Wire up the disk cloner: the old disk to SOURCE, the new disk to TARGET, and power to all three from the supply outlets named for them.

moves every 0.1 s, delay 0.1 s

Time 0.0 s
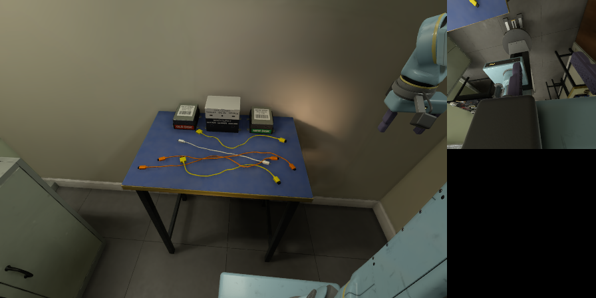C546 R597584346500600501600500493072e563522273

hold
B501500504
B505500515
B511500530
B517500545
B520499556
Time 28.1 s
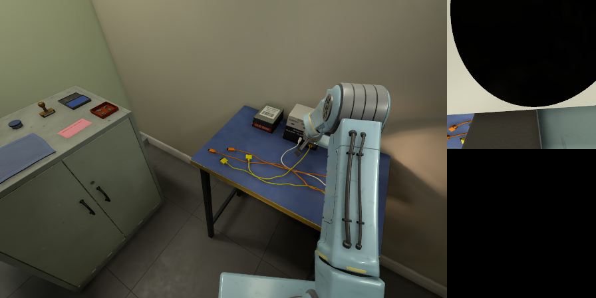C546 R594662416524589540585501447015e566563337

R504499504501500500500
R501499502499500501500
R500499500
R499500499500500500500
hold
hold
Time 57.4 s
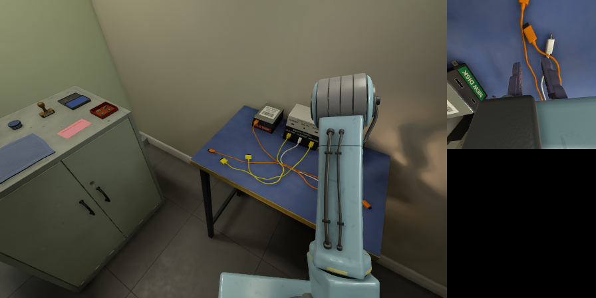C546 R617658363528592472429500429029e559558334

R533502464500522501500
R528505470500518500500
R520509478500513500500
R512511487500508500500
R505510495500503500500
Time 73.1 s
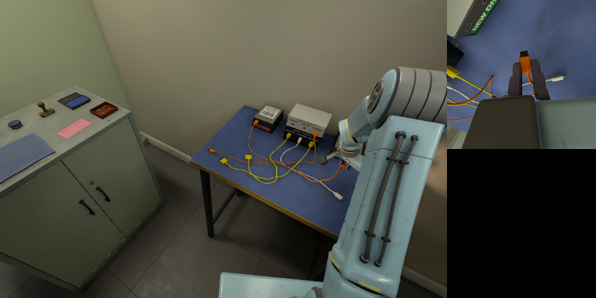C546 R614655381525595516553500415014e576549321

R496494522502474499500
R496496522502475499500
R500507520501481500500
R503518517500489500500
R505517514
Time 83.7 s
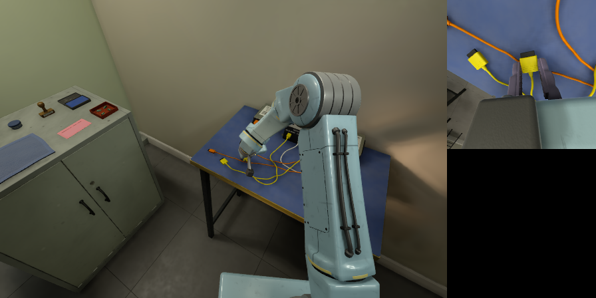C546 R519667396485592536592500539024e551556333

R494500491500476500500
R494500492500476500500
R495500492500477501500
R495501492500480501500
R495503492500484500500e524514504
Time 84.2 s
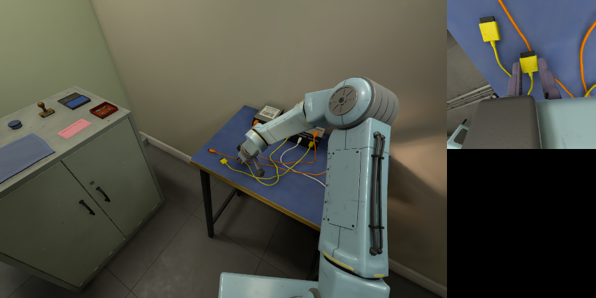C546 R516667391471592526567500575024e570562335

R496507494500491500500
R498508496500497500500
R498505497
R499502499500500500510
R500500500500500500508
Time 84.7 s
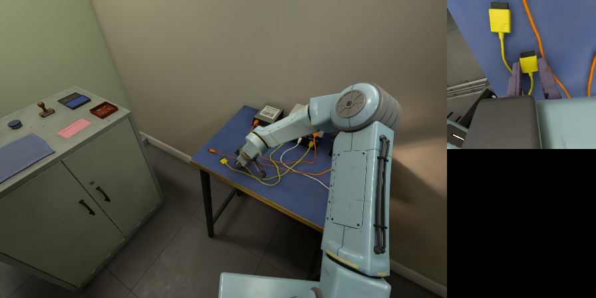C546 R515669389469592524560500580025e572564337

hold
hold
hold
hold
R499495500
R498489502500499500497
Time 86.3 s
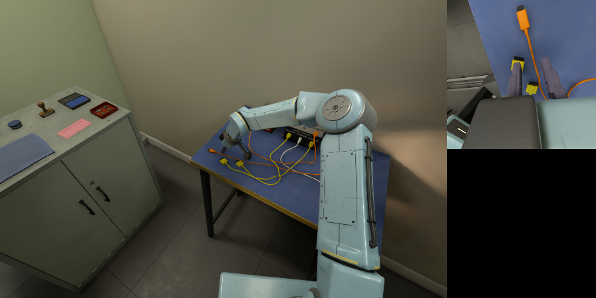C546 R497660401466592518546500589029e565573343

R483498512500496500500
R488499508500497500500
R489501508500497500500
R488505509500497500500
R491508506
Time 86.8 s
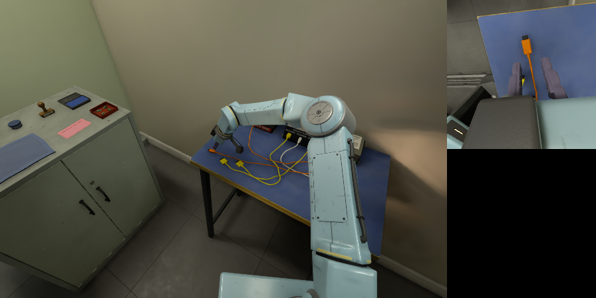C546 R489660406464592515540500592029e561578347

R496510502500499500500
R499506501
hold
hold
R499503500500500500497
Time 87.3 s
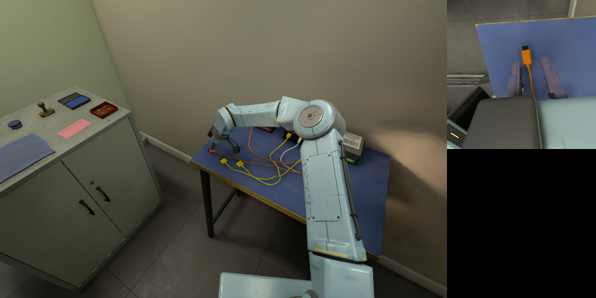C546 R487663408464592515538500592029e558582348

R497507501500500500496
R496512501
R496516501e499513505
R497514501501499500500e500512505
R499509501e499506502
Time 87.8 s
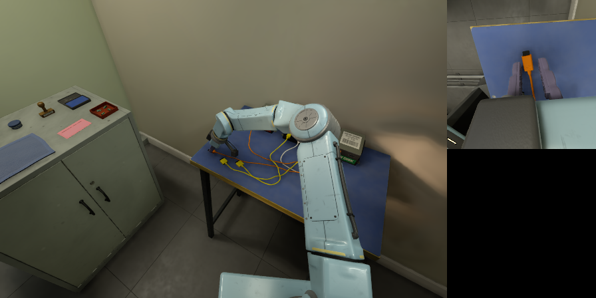C546 R485669408464592515538500593025e557587350

R500504500500500500500
hold
R500501500
R500501500500500500474
hold
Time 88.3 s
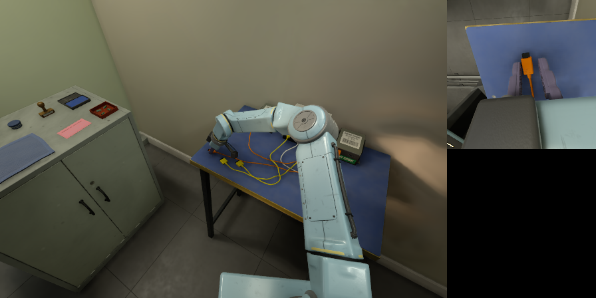C546 R485670408464592515538500593022e557587351

R500500500
hold
hold
hold
hold
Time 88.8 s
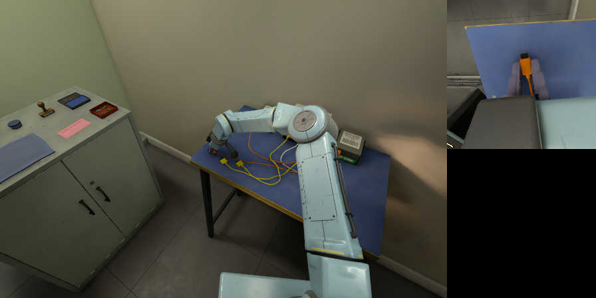C546 R485670408464592515538500593014e557587351

hold
R500495500
R501489500500501500500
R508481501500505500500
R516476502500510500500
R528478504500517500500
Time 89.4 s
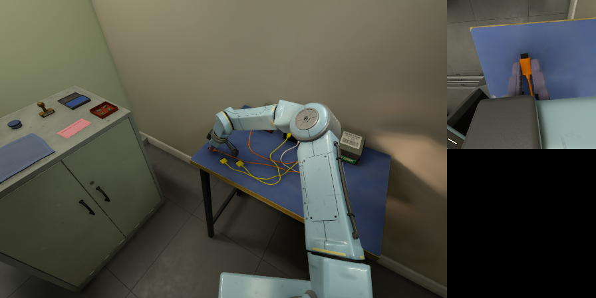C546 R486666409464592516541500591014e558584349

R538485506500523500500
R543487507500525500500
R542487507500525500500
R541488506500526500500
R542488506500526500500e504480487
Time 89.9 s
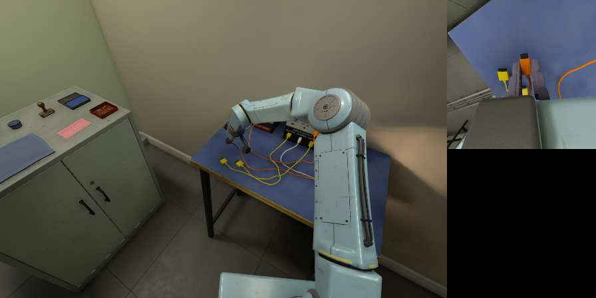C546 R506656412474592529574500567014e563569341

R543487506500526499500
R544488506499526499500
R543488506500526500500
R543488506500526500500
R542487505500526500500
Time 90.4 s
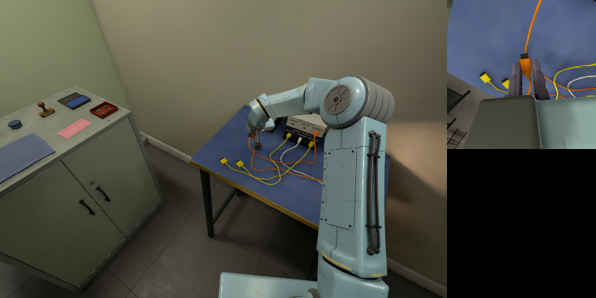C546 R530650416491592538597500523014e564559334

R543487505500526499500
R545487505500526499500
R544487505500526500500
R543489505500526500500e503500500
R541492505499525500500
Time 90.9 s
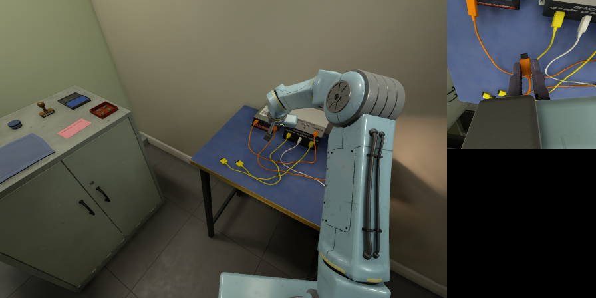C546 R554642419510592538596500473014e563554330

R532505508499518500500
R521516510500510499500
R512516510
R507508508
R503503504
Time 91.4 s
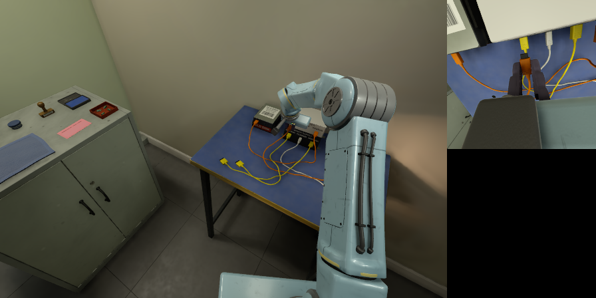C546 R569646424521592533585499447014e565561335

hold
hold
hold
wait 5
R501500503500501501500
R502500506
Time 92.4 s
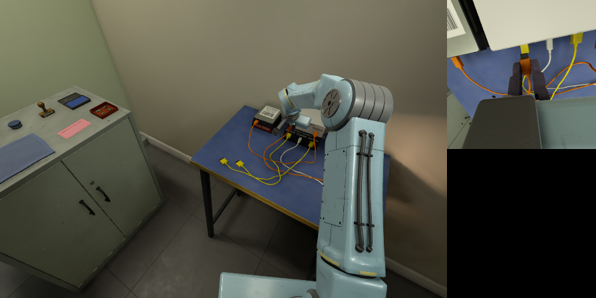C546 R570646425521592533585500447014e565562336

R503500506
R503500505
R504500504
R504500504
R504500502501500499500
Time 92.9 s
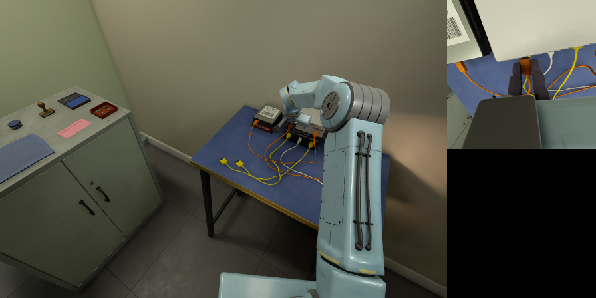C546 R571646427520592533585500447014e566564337

R505499501
R502499503
R500499505501500499500
R502499505
R504499504
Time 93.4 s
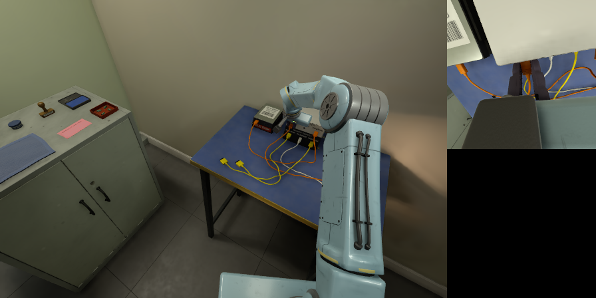C546 R572646428521592533585500447014e566565338

R505499504
hold
hold
R505499504502500499500
R506499506
R507499507503500498500
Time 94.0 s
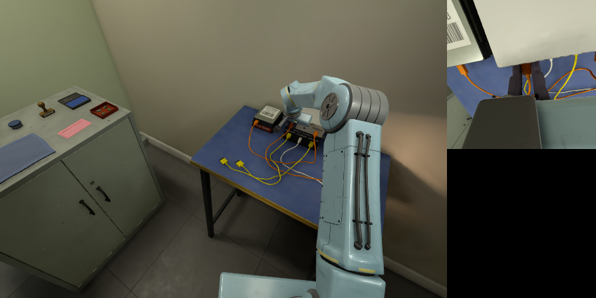C546 R572646429521592534585500447014e566565338

R508499508
hold
hold
R507499507503500498500
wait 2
R504499504501500499500
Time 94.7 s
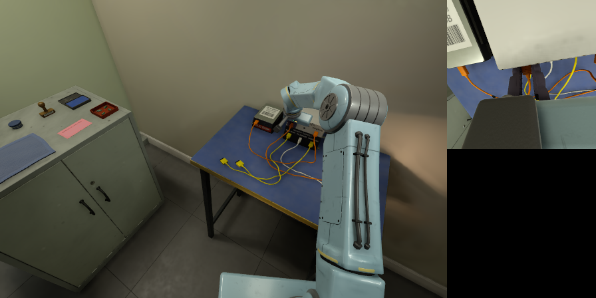C546 R573646430521591534585500447014e566565339

R502499502499500500500
R500499500
R500499499500500500500
hold
R500499499
hold
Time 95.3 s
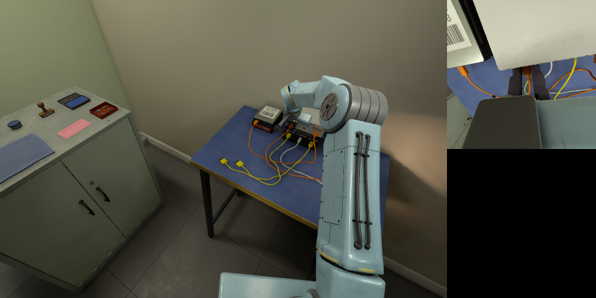C546 R572646429521592533585500447014e566565338

hold
R499499499500500500510
R499499499500500500507
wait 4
R498496498
R497492494500501500500
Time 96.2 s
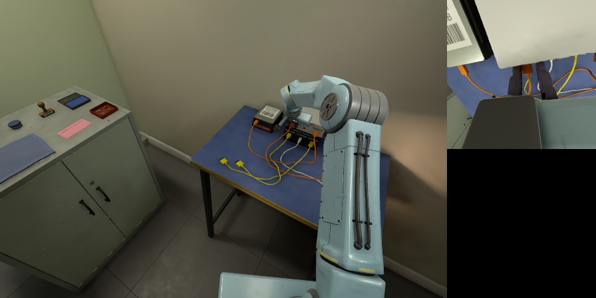C546 R572646429521592533585500447021e566565338

R498488487500505500500
R501486481499511500503
R508490474499517500500
R515497471499523501500
R518500469499526501500e497487489
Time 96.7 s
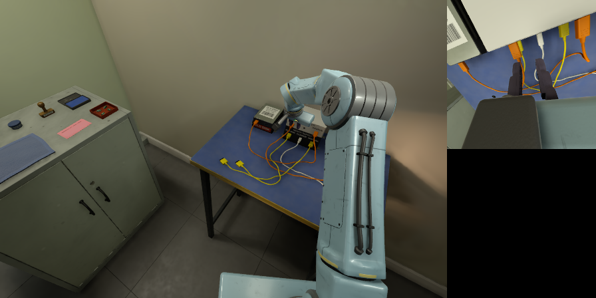C546 R574641419527592528572500431021e562556332

R518500468499526500500
R518501468499525500500
R517501468500526501500
R517501469500526501500
R517501468499525501500
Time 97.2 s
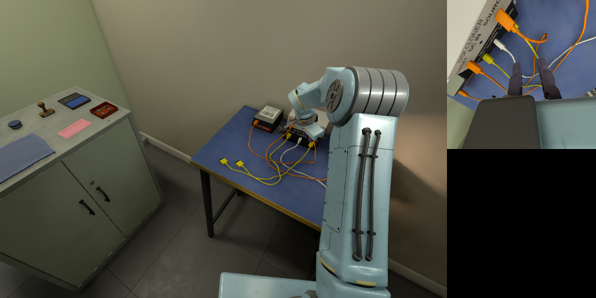C546 R583641403534593513535501406024e561550327

R517502468499526501500
R517501468500526501500
R516502468500525500500
R517503468499526500500
R517506468499526501500
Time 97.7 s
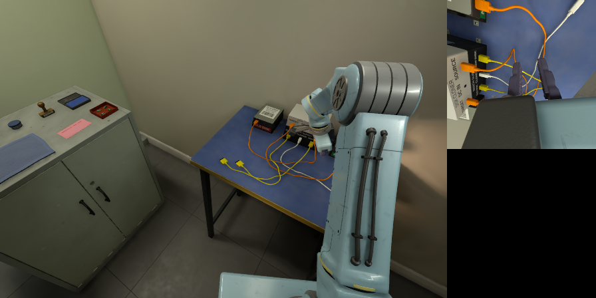C546 R593642384535594494481501402024e561546323

R516510468500526501500e511498496
R516515468501526501500e512500498
R516518469500525501500
R515522469500525501500
R515524470500524501500
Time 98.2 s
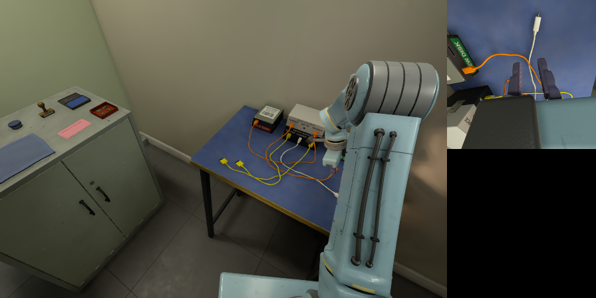C546 R603650366526594479436500423024e567547322

R513525475500521500500
R510524481501516500500
R505518490501509500500
R502512496
R500507499
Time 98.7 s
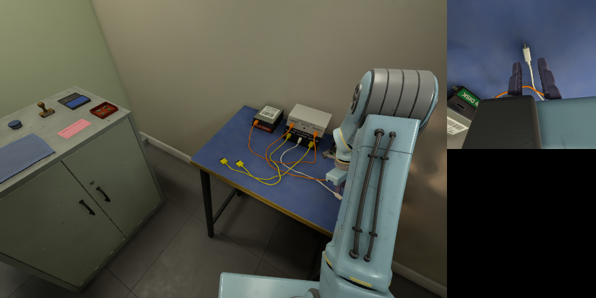C546 R608662356518595473416501445024e571551326

hold
hold
hold
R500503500501499501500
R500507500502498502497
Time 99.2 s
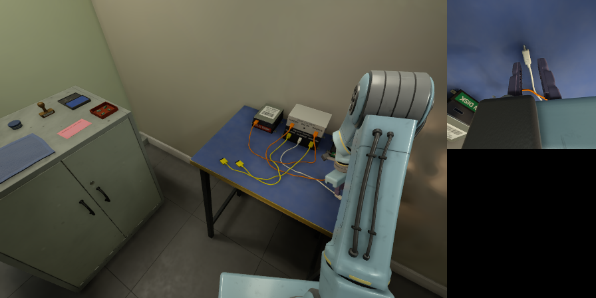C546 R608663356518595474417500444024e571552326

R501512499503496503500
R501516498504496503500
R500514498503497502500
R499510500
R500505501
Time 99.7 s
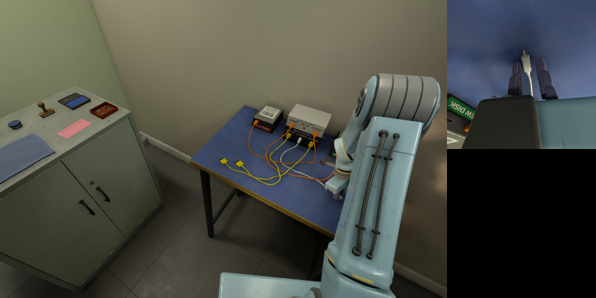C546 R608670355516597479420500440021e575554327

R501502500
hold
R500500500500500500478
hold
hold
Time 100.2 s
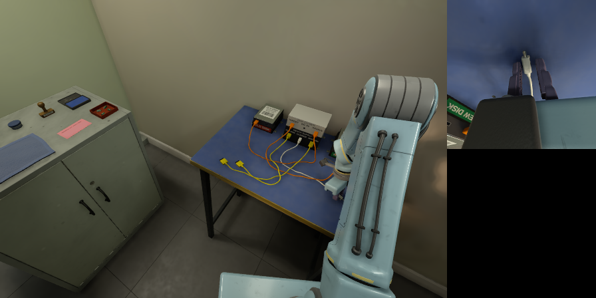C546 R608670355516597479420500440019e575554327

hold
hold
hold
hold
hold
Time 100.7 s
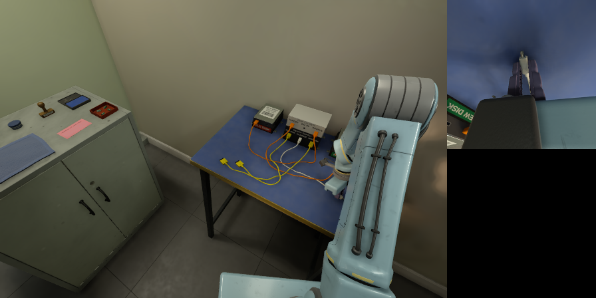C546 R608670355516597479420500440010e575554327

R500495500
R499489500
R498480502500498500500e499488488
R498474505500495500500
R498476506500494500500
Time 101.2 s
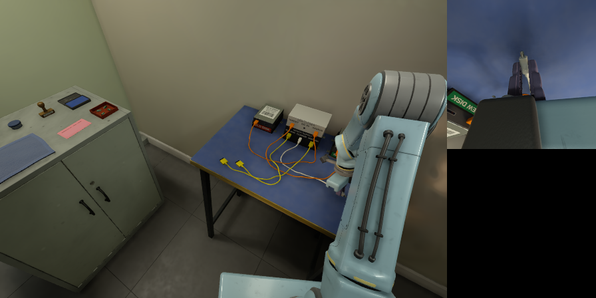C546 R608664356516597480421500438010e574551325

R497483507500494500500
R497488507500494500500
R497490507500493500500
R494488511500489500500
R492486517500484500500
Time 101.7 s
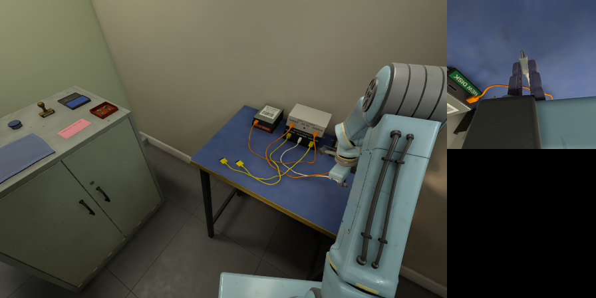C546 R606655361519597483433500426010e571546320

R489487522500480500500
R488488525500476500500
R487489527500474500500
R486491527500474500500
R486492528500474500500
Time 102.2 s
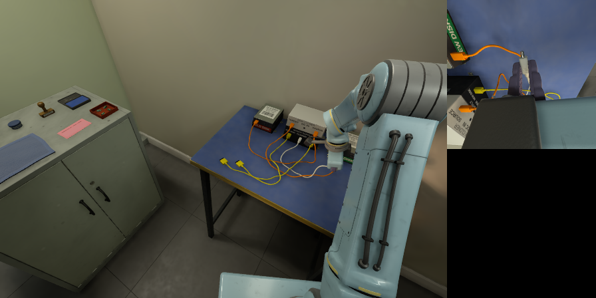C546 R599648374525597492471500404010e568545320

R486491528501473500500
R486491527501474500500
R486491527500474500500
R486492528500474500500e506504503
R486492528500474501500
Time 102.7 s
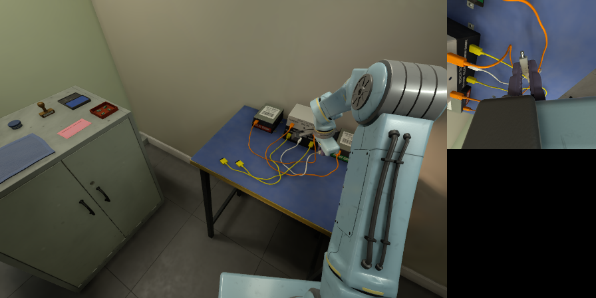C546 R592644388526597504517500401010e568546321

R486492527500474501500
R486493527500474500500
R486495527501474500500
R486497527501474500500
R486497527500474500500
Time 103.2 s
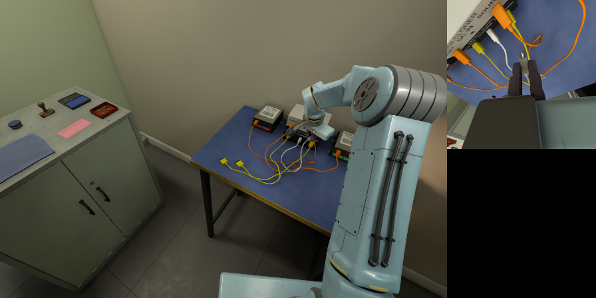C546 R583640404519597517566500425010e572550325

R486500526500476500500
R492510523501482500500
R500520519501490500500
R504518514500495500500
R504509509
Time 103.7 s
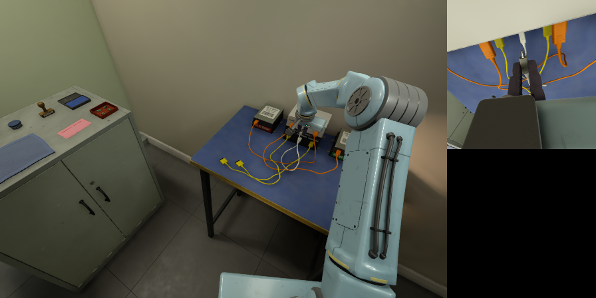C546 R579645415514597522585500447010e574558331

R503503504
hold
hold
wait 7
R502500502
R504500505500501501500
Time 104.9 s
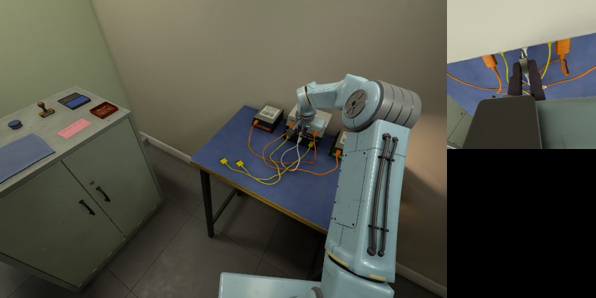C546 R580647417514597522585500447010e575561333

R505500506
R504500505
R503500505501500500500
R503500505
R504500505501500499500
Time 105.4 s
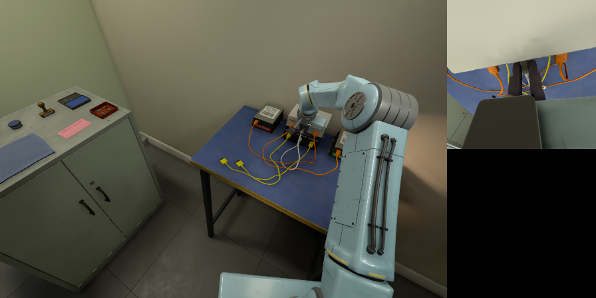C546 R582647420513597522585501447010e576563334

R505500506502500498500
R505500505
hold
hold
hold
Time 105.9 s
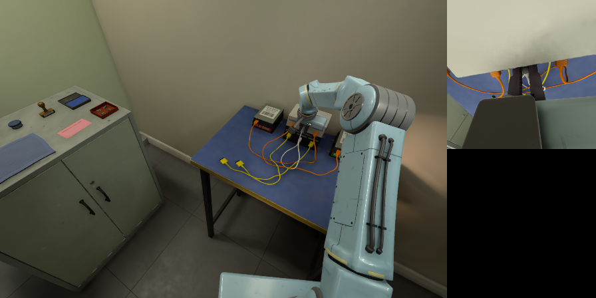C546 R583647421514596523585500447010e576564335

R505499505
R507500507
R508500508502500499500
R508500508503500498500
R508500508
R508500508503500498500
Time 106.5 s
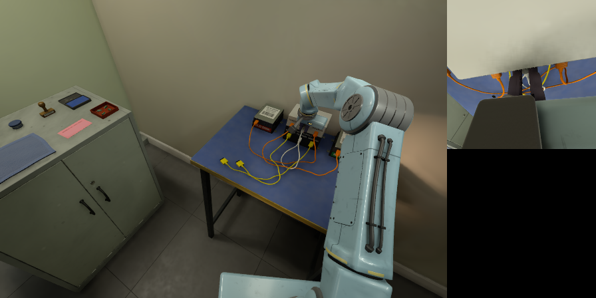C546 R584647422514596523585500447010e577565336

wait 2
R505499505502500499500
R502499502500500500500
R501499500
R500499499500500500500
hold
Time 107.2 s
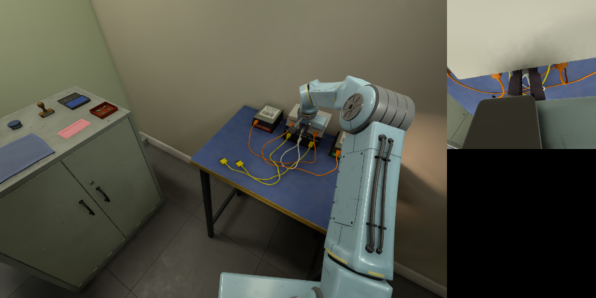C546 R583647421513596523585501447010e576564335

hold
hold
R500499499499500500510
R500499499499500500507
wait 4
R498497498
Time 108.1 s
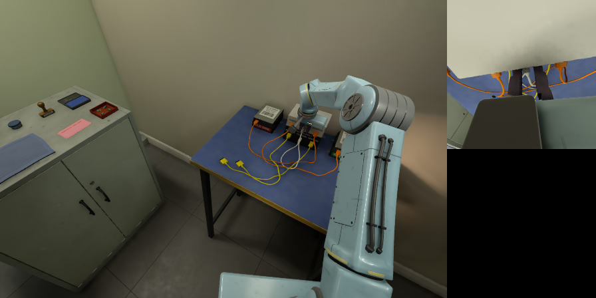C546 R583646421513597522585500447017e576565335

R495493495500500500504
R488488491501497500500e499487490
R480487488501492500513e498482487
R469492484501485499500e495480486
R459498483502479499510
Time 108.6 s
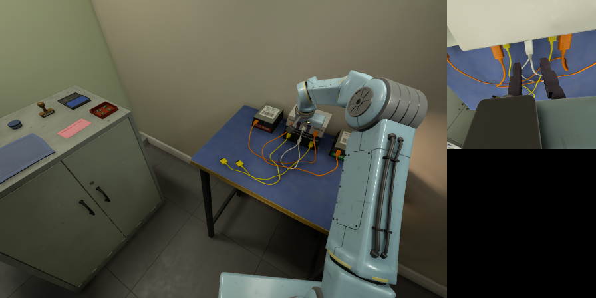C546 R574642416511596525591500458032e575557330

R455502481503476499500
R454504480503476499500
R454507481502476500500
R454510481502475500500
R455511481503475500500
